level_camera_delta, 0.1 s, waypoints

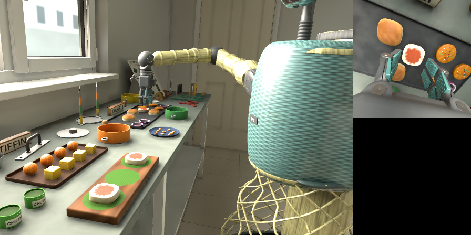R -158 273 1395, 1 100 0, 17 -1 99, 63. Camera 331, 1 24 97, 100 -5 0

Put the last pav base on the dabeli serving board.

R499523501
